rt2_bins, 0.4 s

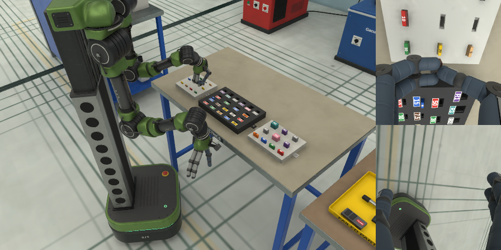R 379 -445 77, -14 -44 -89, -57 -70 44, 126, tips 0 -75 146, 12 74 147, -12 74 147. L 447 186 74, 9 6 -99, 83 55 11, 0, tips 0 7 129, 12 -6 130, -12 -6 130. Base. Camera 344 -1299 1080, 0 75 -66, 100 -6 -7

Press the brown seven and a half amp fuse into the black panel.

0 128 128 128 128 128 128 0 128 128 128 128 128 128 128 128 128 161 59 128 140 109 128 255 128 128 128 128 128 128 128 128 128 128 128 128
